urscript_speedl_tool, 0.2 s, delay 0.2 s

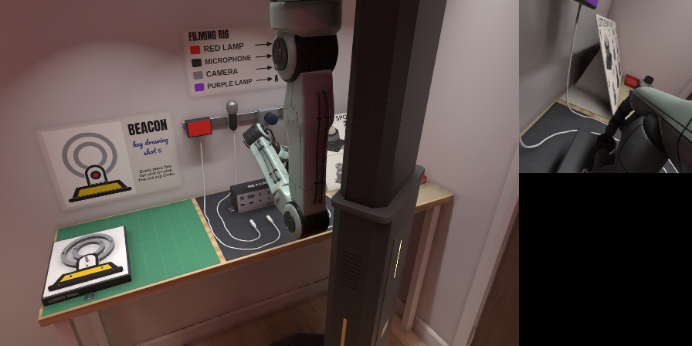R 89 591 1162, 1 96 28, 95 -10 31, 13, tips 23 34 129, 23 77 131, 8 54 76, -13 52 67. Base. Camera 1493, -1 45 89, 100 3 0

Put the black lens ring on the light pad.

speedl(in_tool([0.051, -0.233, 0.000, 0.24, 0.05, -0.34]), a=5)
rq_move(255)
set_thumb([0.000, 0.000, 0.000])
set_index([0.000, 0.000, 0.000])
set_middle([0.000, 0.000, 0.000])
set_ring([0.000, 0.000, 0.000])
set_base([0.000, 0.000, 0.00])
